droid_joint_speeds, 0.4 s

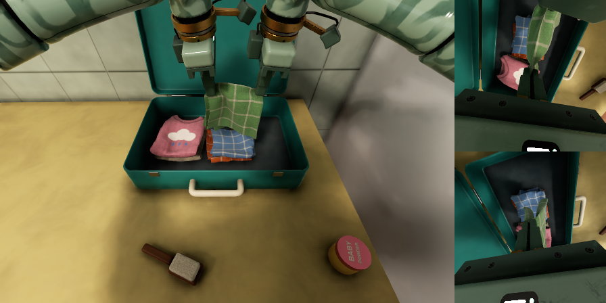R joints 112 21 -79 83 -130 115 113, 592 -73 1021, 19 10 -98, -98 0 -19, 2. L joints 116 16 -85 80 -123 109 120, 590 37 1022, 20 -10 -97, -98 -2 -20, 4. Torso joints 224. Base. Head 0 48. Camera 196 0 1255, 67 0 -74, 0 -100 0

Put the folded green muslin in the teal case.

[0.01, -0.15, -0.03, -0.43, -0.04, -0.17, -0.21, 0.96, -0.01, -0.16, -0.03, -0.45, -0.04, -0.14, -0.21, 0.98, 0.000, 0.000, 0.000, 0.000, 0.00, 0.00]
